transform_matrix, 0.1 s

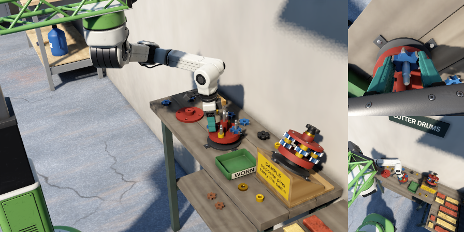R 690 -71 69, 7 -5 -100, 51 86 0, 44. Base. Camera -23 -1310 990, 34 78 -52, 90 -44 -7
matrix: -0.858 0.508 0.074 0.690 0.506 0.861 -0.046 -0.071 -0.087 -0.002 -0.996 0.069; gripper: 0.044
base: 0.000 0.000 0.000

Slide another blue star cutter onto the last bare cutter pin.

matrix: -0.858 0.508 0.075 0.690 0.506 0.861 -0.046 -0.071 -0.089 -0.002 -0.996 0.067; gripper: 0.059
